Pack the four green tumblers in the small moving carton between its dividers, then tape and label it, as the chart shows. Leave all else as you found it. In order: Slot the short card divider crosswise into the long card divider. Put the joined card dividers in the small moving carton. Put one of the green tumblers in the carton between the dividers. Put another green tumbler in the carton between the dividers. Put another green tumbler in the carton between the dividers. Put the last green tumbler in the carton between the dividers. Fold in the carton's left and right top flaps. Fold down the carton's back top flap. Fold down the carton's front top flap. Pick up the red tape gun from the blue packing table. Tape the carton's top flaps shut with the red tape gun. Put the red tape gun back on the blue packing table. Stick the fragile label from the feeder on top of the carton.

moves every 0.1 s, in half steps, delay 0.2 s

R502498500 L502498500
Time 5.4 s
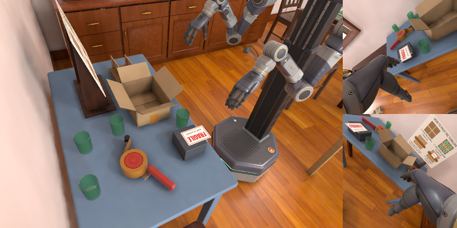C546 R543643532500600500421500439096t515488623i521606624m504606625r487607622l472604602e605651573 L581653427500600500580500561096t515512623i521394624m504394625r487393622l472396602e659654451

hold
Ri501500500r500489501l500498501
Ri502500500m501500500r500458494l502476507
Ri502500500m502500500r502437467l506446496
Rm502500500r503450448l507439468 L504500499
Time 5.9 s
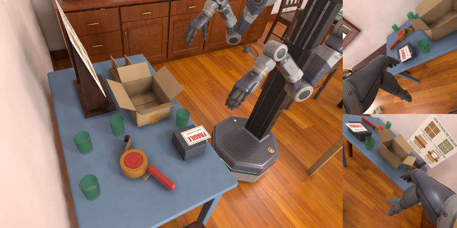C546 R543643532500600500421500439096t515488623i522605624m504606625r487599622l472602603e605650574 L581653427500600500580500561096t515512623i521394624m504394625r487393622l472396602e659654450

Rl505462455
Rl501489465
Rl500500486
Rt500501500i500498501m500499500r500500495l500501494
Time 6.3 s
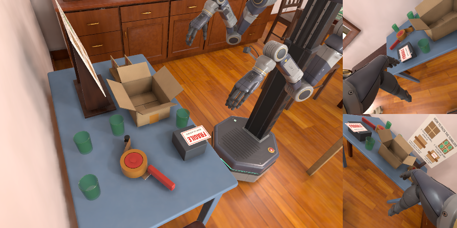C546 R543643532500600500420500439096t515488623i523606624m506606625r490540572l479537570e605650574 L581653427500600500580500561096t515512623i521394624m504394625r487393622l472396602e659654451

R496500472500494500500t500509501i500488501m500491500
R483500433500482500500t500511501i500486501m500488500
R475500407500476500500t500514501i501489500m500488500
R472502400500476502500t500512500i501490499m500488500
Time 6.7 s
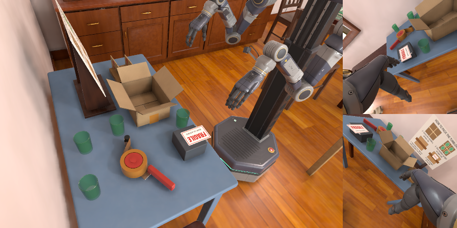C546 R542643528500600500423500436091t515493624i523597626m506601625r490540567l478539560e603650574 L581653427500600500580500561096t515512623i521394624m504394625r487393622l472396602e659654451

R474502402500476502500t500513500i500489500m500488500
R474500402500474502500t500513500i500488500m500488500e426468484
R474498402498474502500t500512500i500488500m500488500e427464476
R474500402498476502500t500510500i500488500m500488500e431466467
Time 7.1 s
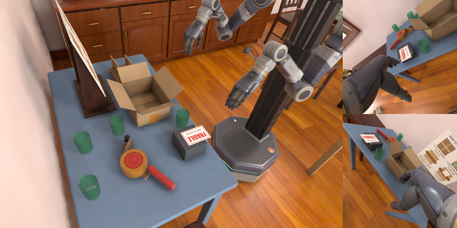C546 R536644506500600501436501423060t515509624i524583625m506585625r490540566l478539560e588645572 L581653427500600500580500561096t515512623i521394624m504394625r487393622l472396602e659654451

R474500400498476502500t500509500i500488500m500488500
R474500400500476502500t500509500i500495500m500489500
R474500402500474502500t500509500i500495500m500495500
R471500404498474500500t500503500i500497500m500496500
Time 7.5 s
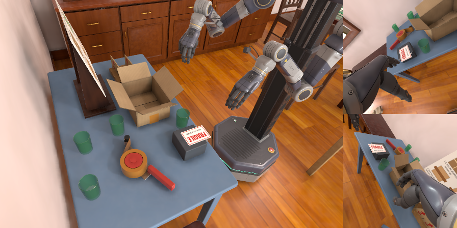C546 R529644484500600501452501412032t515522624i524568626m506570626r490540566l478539560e572637565 L581653427500600500580500561096t515512623i521394624m504394625r487393622l472396602e659654451

R471500404498476500500t500501500i500499500m500499500
R474500402498476502500t500506499i499497499m500495499r500501499l500500499
R480498428498482502500t500501500i500499500m500499500
R492498470t500506499i500496500m500497499
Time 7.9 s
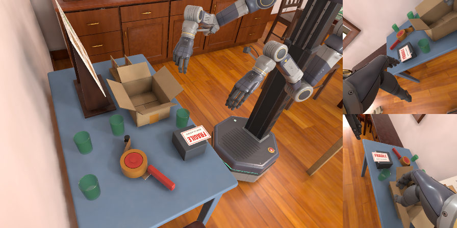C546 R523645463501600501470501405023t515527625i524565625m506565625r490540566l478539560e560628552 L581653427500600500580500561096t515512623i521394624m504394625r487393622l472396602e659654451

Rt500499500i500501500m500501500
Ri500501500r500500501
hold
hold
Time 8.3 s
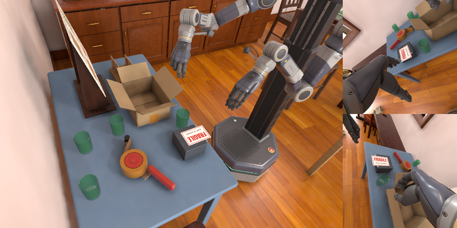C546 R521644456500600500475500403018t515530624i523564625m506563625r490541566l478539559e557624545 L581653427500600500580500561096t515512623i521394624m504394625r487393622l472396602e659654451

B501500499
B504501494
B511502486
B519504476
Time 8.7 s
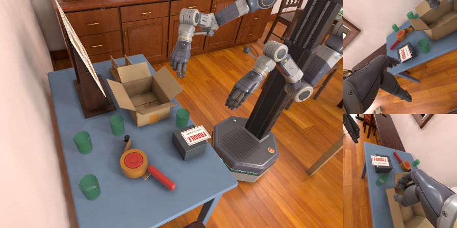C546 R520644456500600500475500403019t515530624i524564625m506564625r490541566l478539559e557625545 L580653427500600500580500560096t515512623i521394624m504394625r487393622l472396602e659654450

B526505467
B533506459
B539507451
B544508444
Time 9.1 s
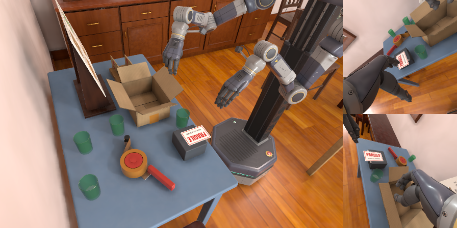C546 R508645463500600500466500406019t515530624i524564625m506564625r490541566l478539559e553624547 L564653427500600500585500552096t515512623i521394624m504394625r487393622l472396602e645654443

B548508439
B551508435
B554509432
B555509430
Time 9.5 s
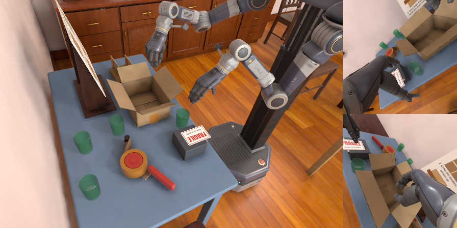C546 R489644476500600500451500413019t515530624i524564625m506564625r490541566l478539559e548624551 L539653432500600500593500538096t515512623i521394624m504394625r487393622l472396602e625654436

B556509430
B555509430
R504498501 B553508432
B550508436
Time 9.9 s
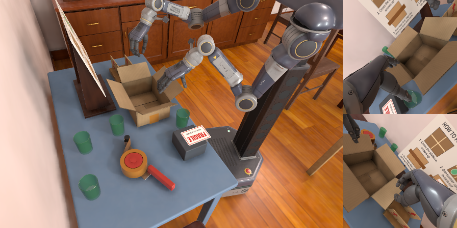C546 R467645498500600500433500425019t515530624i524564625m506564625r490541566l478539559e541625559 L506653444500600500599500517096t515512623i521394624m504394625r487393622l472396602e591654430

B547508441
B542507447
B536506454
B530506462
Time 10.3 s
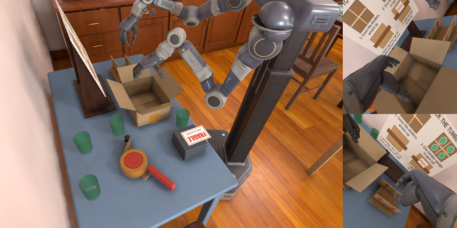C546 R451645522500600500420500440019t515530624i524564625m506564625r490541566l478539559e536625567 L480653461500600500600500498096t515512623i521394624m504394625r487393622l472396602e560654431

B523505470
B516503479
B509502489
hold
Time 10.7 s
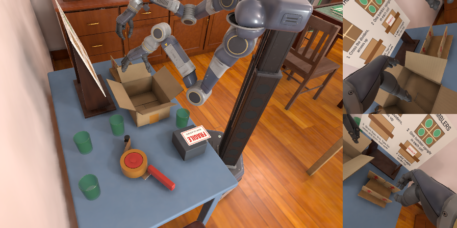C546 R445645536500600500414500449020t515530624i524564625m506564625r490541566l478539559e534625573 L467653473500600500599499487096t515512623i521394624m504394625r487393622l472396602e541654434

hold
L502498498
hold
hold
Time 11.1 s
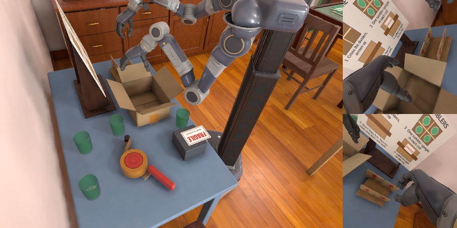C546 R445644538500600500414500450020t515530624i524564625m506564625r490541566l478539559e533625574 L466653474500600500599500486096t515512623i521394624m504394625r487393622l472396602e538654435

hold
hold
hold
R505532497
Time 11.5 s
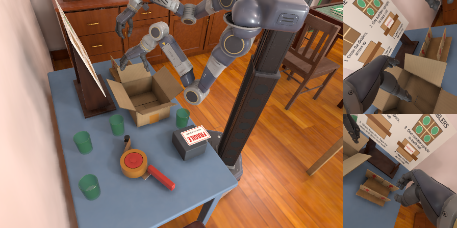C546 R444645538500600500414500450020t515530624i524564625m506564625r490541566l478539559e533625574 L465653474500600500599500486096t515512623i521394624m504394625r487393622l472396602e537654435

R505566495
R506578493500498500500
R506578493
R506578493
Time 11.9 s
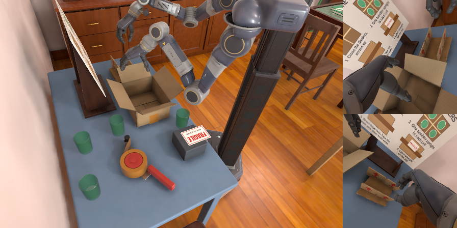C546 R445654537500600500414500449020t515530624i524564625m506564625r490541566l478539559e535628572 L465653474500600500599500486096t515512623i521394624m504394625r487393622l472396602e537654435

R506570493
R505542495502498500500e509510496
hold
R502498500
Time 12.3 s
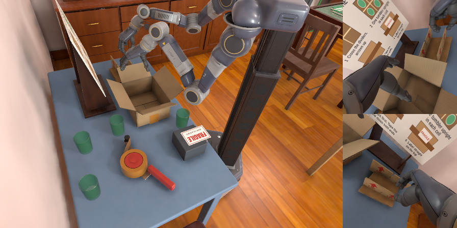C546 R446670536500600500414500449020t515530624i524564625m506564625r490541566l478539559e540635568 L465653474500600500599500486096t515512623i521394624m504394625r487393622l472396602e537654435

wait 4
R502496498
hold
hold
hold
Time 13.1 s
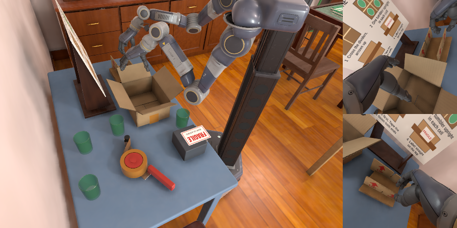C546 R446670536500600500415500448020t515530624i524564625m506564625r490541566l478539559e540635569 L465653474500600500599500486096t515512623i521394624m504394625r487393622l472396602e537654435

R503518496
R501538494500502502500
R501544494
R501540496
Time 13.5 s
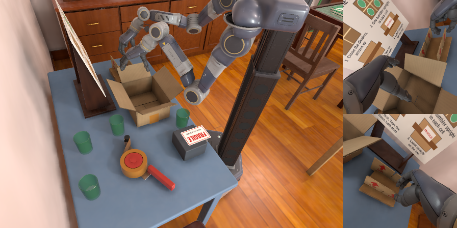C546 R446673536500600500414500448020t515529624i524564625m506564625r490541566l478539559e541636568 L465653474500600500599500486096t515512623i521394624m504394625r487393622l472396602e537654435

R500538498
R502536498
R502520498
R502504498
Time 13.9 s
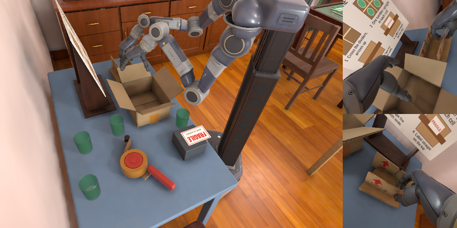C546 R446684535500600500414500449020t515530624i524564625m506564625r490541566l478539559e543639565 L465653474500600500599500486096t515512623i521394624m504394625r487393622l472396602e537654435

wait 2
Rt500503500i500496500m500496500
Rt500504500i500495500
Rt500504500i500495500m500496500
Rt500504500i500495500m500495500
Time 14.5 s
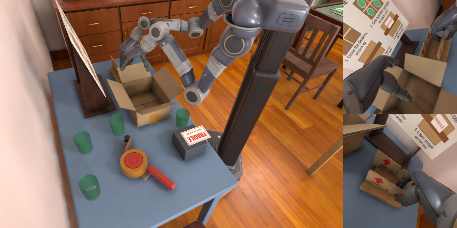C546 R446684535499600500414500449018t515530624i524564625m506563625r490541566l478539559e543640565 L465653474500600500599500486096t515512623i521394624m504394625r487393622l472396602e537654435

Rt500503500i500495500
Rt500503500i500495500m500495500
Rt500504500i500494500m500495500
Rt500504500i500495500m500495500
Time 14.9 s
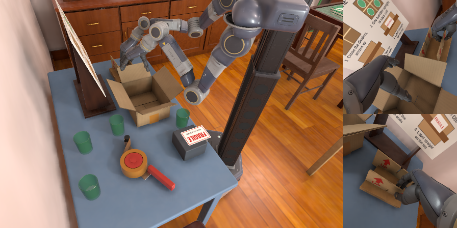C546 R446684535499600500414500449007t515535624i524557626m506557625r490541566l478539559e543640565 L465653474500600500599500486096t515512623i521394624m504394625r487393622l472396602e537654435

Rt499500500i500498500m501500500
Rt500506498i499497498m500498498r500500499
Rt501511496i498495497m500496497r500500497l501501498
Rt502515495i498494497m499494497
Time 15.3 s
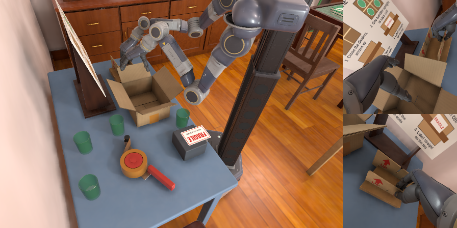C546 R446684535499600500414499449002t515536625i524553626m506553626r490541566l478539559e543640565 L465653474500600500599500486096t515512623i521394624m504394625r487393622l472396602e537654435

Rt502513495r500500497l501501497
Rt502513495i499493497r500500497
Rl500500498
Rr500500497l500500498
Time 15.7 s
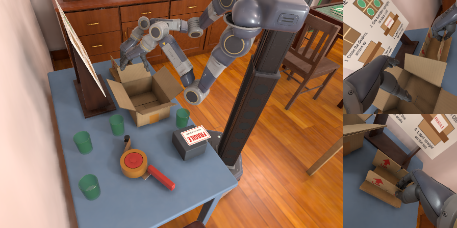C546 R446684535499600500414500449000t515538624i523553625m506553625r490541563l479540556e543640565 L465653474500600500599500486096t515512623i521394624m504394625r487393622l472396602e537654435

hold
R500494500t501513496r500500497l500501498
R497468505
R493438513r500501497l500501498
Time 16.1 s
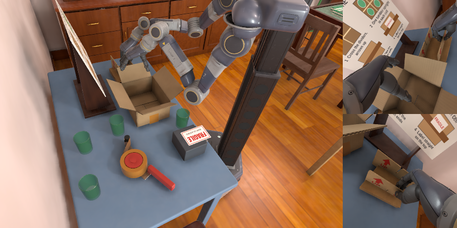C546 R446684535499600500414500449000t515538624i524552625m506553625r490540560l479540554e543640565 L465653474500600500599500486096t515512623i521394624m504394625r487393622l472396602e537654435

R486416528e474462527
R480410537498502500500e467454530
R477422530498512500500r499501499l500501499e472462519
R479438514500526500500e476474507
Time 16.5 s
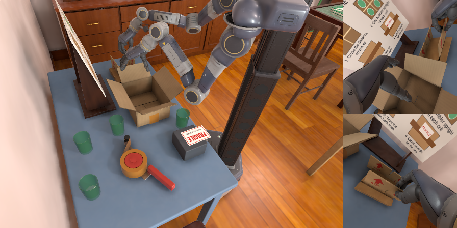C546 R442668541499600500414499449000t515538624i524552625m506553625r491541557l478541552e538633570 L465653474500600500599500486096t515512623i521394624m504394625r487393622l472396602e537654435

R484458497500534500500e482486498
R489474485500536500500
R492486482502538500500
R492490480502538500500
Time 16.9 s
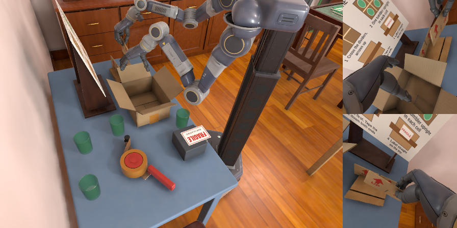C546 R438658542500600499405499467000t515538624i524552625m506553625r490542556l478542551e535629571 L465653474500600500599500486096t515512623i521394624m504394625r487393622l472396602e537654435

R492492478500538500500
R492494478500538500500
R494496478500538500500
R495494476500536500500
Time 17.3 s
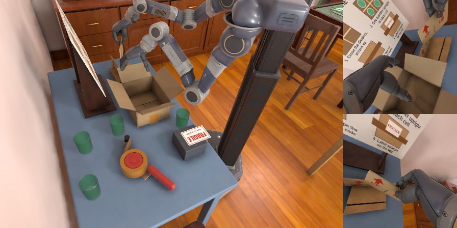C546 R436657538500600500400500496000t515538624i524552625m506553625r490542556l478542551e532630568 L465653474500600500599500486096t515512623i521394624m504394625r487393622l472396602e537654435

R495494476500536500500
R494494478500538500500e472488478
R496496479500538500500
R496496479500538500500
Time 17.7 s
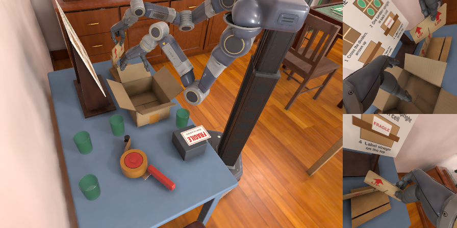C546 R435656533500600500403500524000t515538624i524552625m506553625r490542556l478542551e528629562 L465653474500600500599500486096t515512623i521394624m504394625r487393622l472396602e537654435

R500498480500538500500
R504500480500538500500
R506502481500538500500
R508504483500536500500
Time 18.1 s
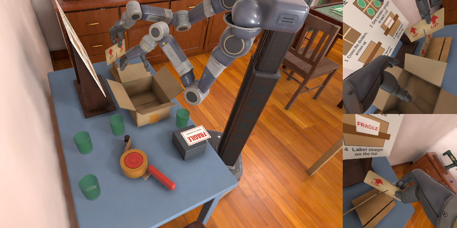C546 R434656529500600500414500551000t515538624i524552625m506553625r490542556l478542551e522627556 L465653474500600500599500486096t515512623i521394624m504394625r487393622l472396602e537654435

R510506484500536500500
R510506482500538500500
R512506482500538500500
R512504484502534500500
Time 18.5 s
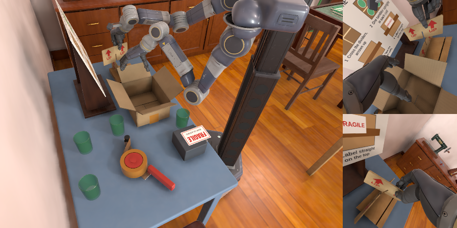C546 R435657525500600499435500576000t515538624i524552625m506553625r490542556l478542551e517626547 L465653474500600500599500486096t515512623i521394624m504394625r487393622l472396602e537654435

R508502489502520500500
R503500496500508500500
Re495490503
hold
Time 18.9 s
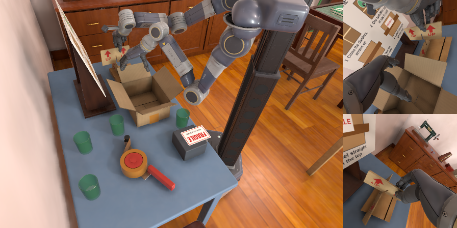C546 R437658523499600500449499586000t515538624i524552625m506553625r490542556l478542551e515625542 L465653474500600500599500486096t515512623i521394624m504394625r487393622l472396602e537654435

hold
Rt502514495i497492497r500501499
hold
R502506500500500498500
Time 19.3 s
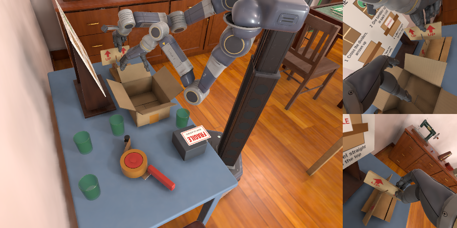C546 R437658523499600500449500586000t515538624i524552625m506553625r490542556l478542551e515624543 L465653474500600500599500486096t515512623i521394624m504394625r487393622l472396602e537654435

R502518502503504495500
R502526502505506495500
R500526500
R502528498
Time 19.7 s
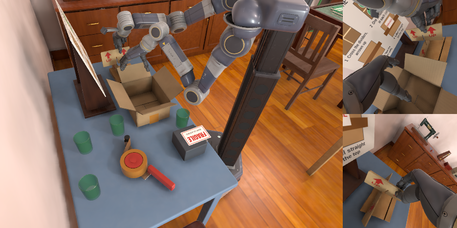C546 R437661523502600501451500587000t515538624i523552625m506553625r490543556l478542551e515624542 L465653474500600500599500486096t515512623i521394624m504394625r487393622l472396602e537654435

R504532499
R502536500
R502540500
R502542498
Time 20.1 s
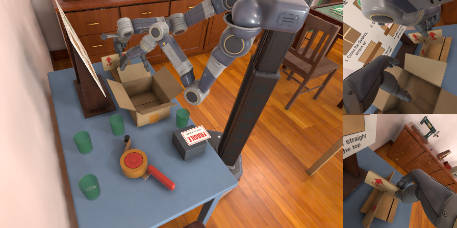C546 R437668523503600502451499587000t515538624i523552625m506553625r490543556l478542551e515625540 L465653474500600500599500486096t515512623i521394624m504394625r487393622l472396602e537654435

R502544498
R502532500
R504514501
hold
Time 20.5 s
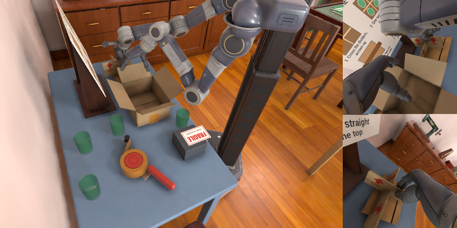C546 R436678523503600502451499587000t515538624i523552625m506553625r490543556l478542551e517628538 L465653474500600500599500486096t515512623i521394624m504394625r487393622l472396602e537654435

hold
hold
hold
Rt501507498i499496499m500497499
Rt501500500i500499500m500499500
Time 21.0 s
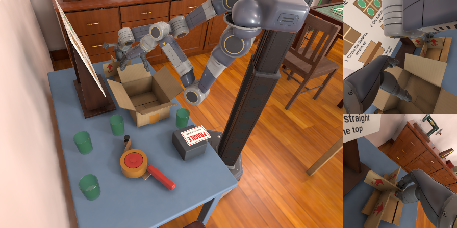C546 R437679523502600502451499587000t515538624i523552625m506553625r490543556l478542551e517629538 L465653474500600500599500486096t515512623i521394624m504394625r487393622l472396602e537654435

Rt500498500i500501500m500501500
Rt500497500i500503500m500503500
Rt500497500i500504500m500504500
Rt500493500i500510500m500509500r500499502l500499501
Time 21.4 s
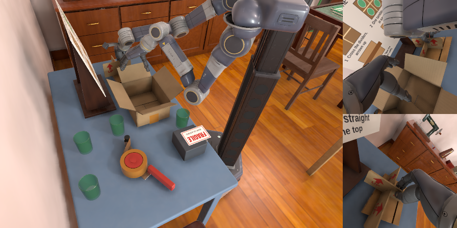C546 R437678523502600502451499587003t515536624i523554626m506554625r490543556l478542551e517629538 L465653474500600500599500486096t515512623i521394624m504394625r487393622l472396602e537654435

Rt500495500m500508500r500498506l501498505
Rr500499504l500499503
Rt500499500r500499503l501498505
Rr500499505l500499504
